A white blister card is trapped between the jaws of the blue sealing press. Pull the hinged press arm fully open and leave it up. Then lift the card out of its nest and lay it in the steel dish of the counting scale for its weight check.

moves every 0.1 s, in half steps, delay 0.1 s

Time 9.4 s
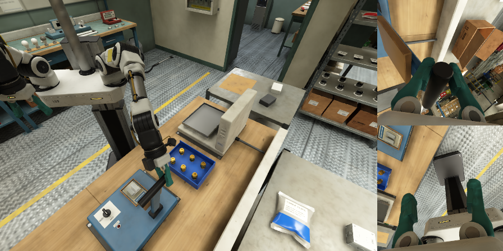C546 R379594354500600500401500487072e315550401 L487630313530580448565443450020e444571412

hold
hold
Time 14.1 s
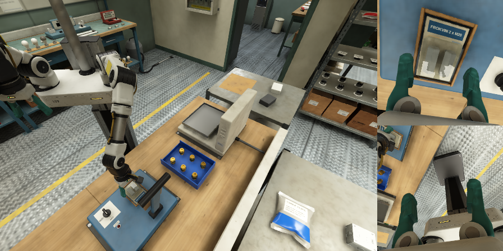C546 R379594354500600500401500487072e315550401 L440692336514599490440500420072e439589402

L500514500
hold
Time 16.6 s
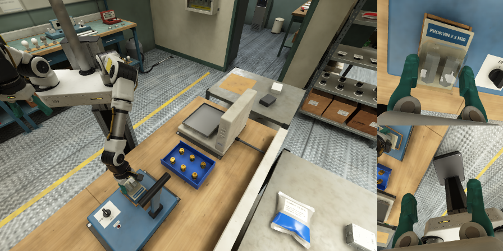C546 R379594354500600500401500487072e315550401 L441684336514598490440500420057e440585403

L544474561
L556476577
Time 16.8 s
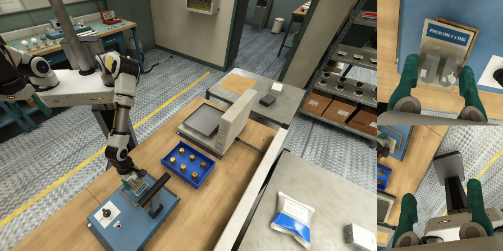C546 R379594354500600500401500487072e315550401 L445682341514598489440500420057e442581406

L563480587
L567484594
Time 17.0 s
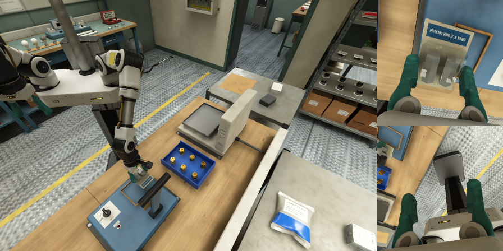C546 R379594354500600500401500487072e315550401 L451680349514598489440500420057e446576411

L567488594
L569490593
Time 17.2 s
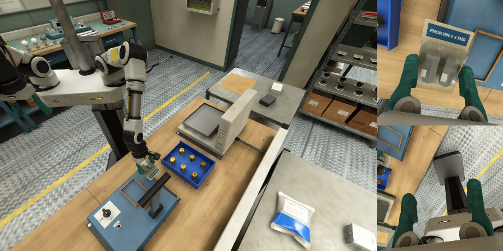C546 R380594354500600500401500487072e315550401 L458679358514598489440500420057e449572417

L568492591
L566496592
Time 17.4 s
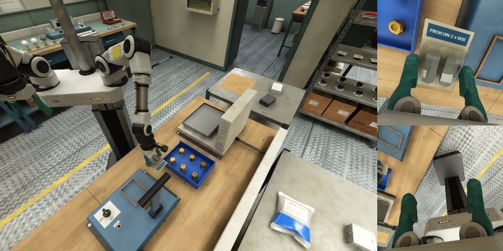C546 R380594354500600500401500487072e316550401 L465678368514598489440500420057e452568423

L566496592
L566496592
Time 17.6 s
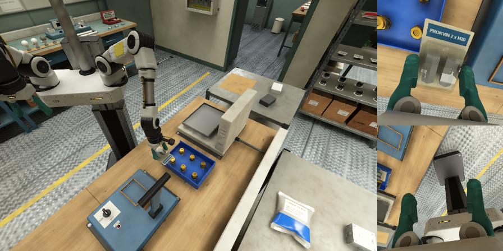C546 R380594354500600500401500487072e316550400 L472678377514599490440500420057e455566430

L566498592
L566498592
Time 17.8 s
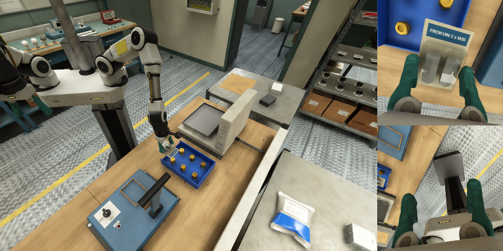C546 R380594354500600500401500487072e315550400 L479677386514599490440500420057e457564436

L566498592
L565498591
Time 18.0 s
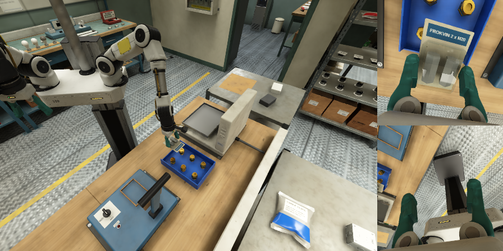C546 R380594354500600500401500487072e315550400 L486677396514599490440500420057e460564443

L566498592
L567498590
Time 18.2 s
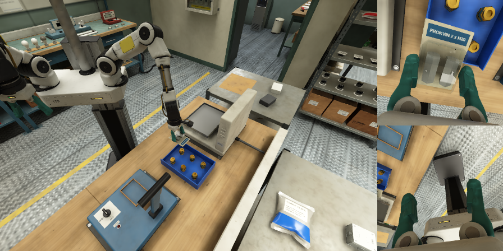C546 R380594354500600500401500487072e315550400 L493677405514599490440500420057e461564451

L567498590
L566498592
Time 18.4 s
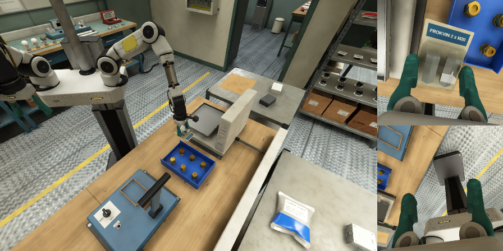C546 R380594354500600500401500487072e315550400 L500678414513599490440500420057e463565458

L565500591
L566502592499500498500
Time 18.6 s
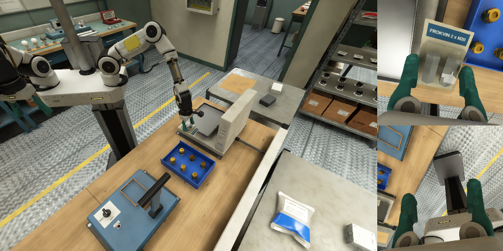C546 R380594354500600500401500487072e315550400 L506678423513599490440500420057e464567466

L566506592
L566510592
